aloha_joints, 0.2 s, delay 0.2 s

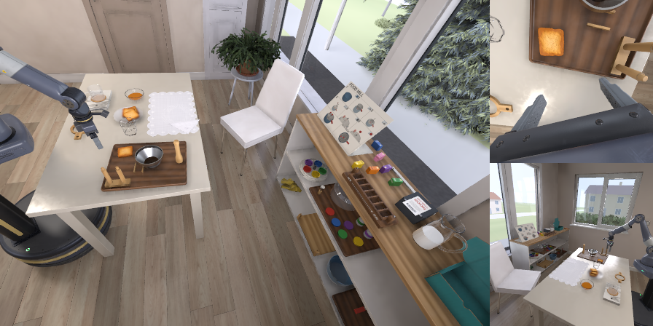R joints 45 39 87 1 53 -38, 388 -325 178, 1 0 -100, -13 -99 -1, 96. Torso joints 518. Base. Camera 278 -1300 942, 53 40 -74, 69 -71 11
[0.787, 0.683, 1.520, 0.015, 0.931, -0.668, 0.88, 0.518, 0.000, 0.000, 0.000]

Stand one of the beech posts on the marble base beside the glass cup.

[0.958, 0.799, 1.321, 0.009, 1.015, -0.904, 0.88, 0.518, 0.000, 0.000, 0.000]
